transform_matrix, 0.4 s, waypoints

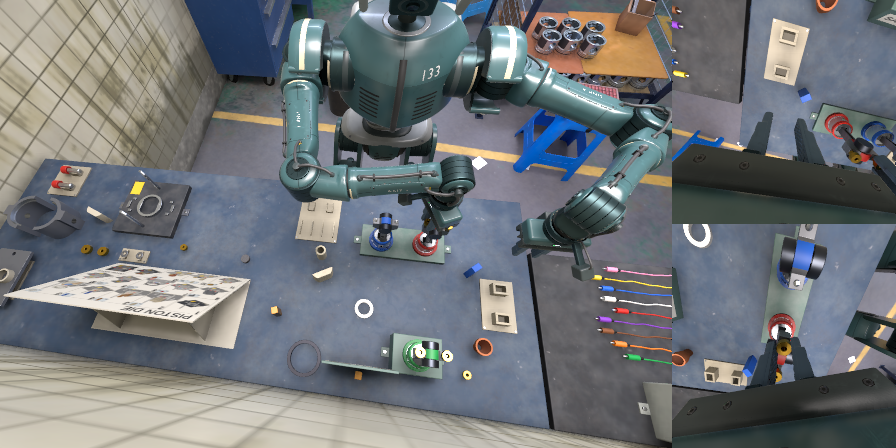R 351 113 999, 0 -1 -100, -91 -41 1, 20. L 420 322 1033, -1 1 -100, -1 -100 -1, 32. Base. Camera 692 -55 1697, -41 -8 -91, -12 99 -4
right matrix: 0.406 -0.914 -0.004 0.351 -0.914 -0.406 -0.005 0.113 0.003 0.006 -1.000 0.999; gripper: 0.020
left matrix: 1.000 -0.010 -0.012 0.420 -0.010 -1.000 0.011 0.322 -0.012 -0.011 -1.000 1.033; gripper: 0.032
base: 0.000 0.000 0.000

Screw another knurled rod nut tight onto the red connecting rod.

right matrix: 0.404 -0.915 -0.002 0.351 -0.915 -0.404 -0.006 0.113 0.004 0.004 -1.000 1.000; gripper: 0.035
left matrix: 1.000 -0.010 -0.011 0.420 -0.010 -1.000 0.011 0.322 -0.011 -0.011 -1.000 1.033
